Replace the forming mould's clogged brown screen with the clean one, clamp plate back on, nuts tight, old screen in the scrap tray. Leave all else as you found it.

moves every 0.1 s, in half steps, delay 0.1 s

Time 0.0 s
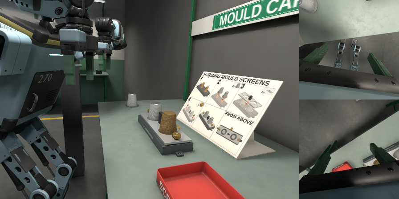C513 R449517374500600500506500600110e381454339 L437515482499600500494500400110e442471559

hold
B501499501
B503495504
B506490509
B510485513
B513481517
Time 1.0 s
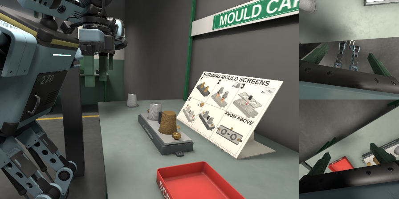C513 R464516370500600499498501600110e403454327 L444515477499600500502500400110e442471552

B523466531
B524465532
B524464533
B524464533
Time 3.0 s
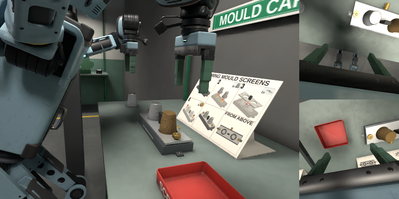C513 R523517364500600500469500595110e473454306 L472515461499600500531500405110e448471533

E541530
hold
hold
hold
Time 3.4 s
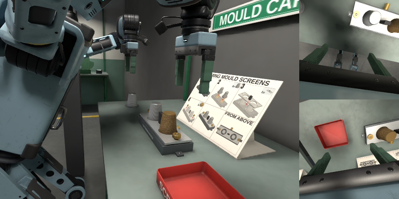C513 R523517364500600500469500595110e473454306 L472515461499600500531500405110e448471533

hold
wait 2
R500502502500502500460 L502502500500504500460
R500508510500514500460 L506508503500528500460
R501516518500528500460 L513514504500556500460
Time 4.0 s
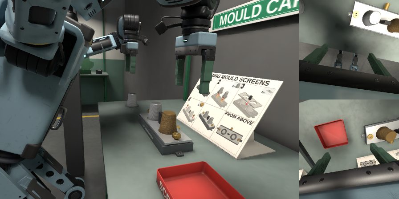C513 R523517365500600500471500596099e473454307 L473515461499600500528500404097e449472533

R501528533500544500460 L519520507500580500460
R501536541500558500467 L521522508502592500468
R500540547502566500500e514486525 L523524510502598500500e510532500
R500540547502568500500e525480547 L523524508500598500500e506528501
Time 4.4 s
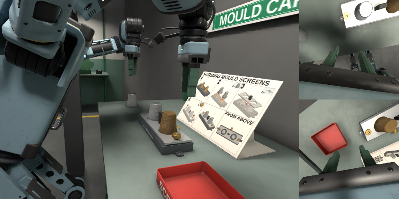C513 R523524373500600500513500599044e477450314 L477520462499600500459500409044e451480533

R500542547500570500500e529484547 L521524508500600500500e504524501
R502538549500570500500e537506535 L523522508500600498500e500504502
R498542548502568500500e541530521 L523526510500598500500e500506502
R500540547502568498500e538528525 L523522508502600500500e502518500
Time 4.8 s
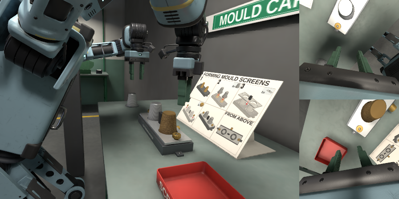C513 R523532383499600499555501583044e485451322 L482525464500600500412500453044e451483534

R501540545500566500500e538530527 L521524508500600500500e506528499
R501536541500562500500e537534522 L523524508500598498500e504526501
R501528533500548500500e526524516 L523524510500598500500e504524501
R500518522502534500500e516516513 L523524508500600500500e502522498
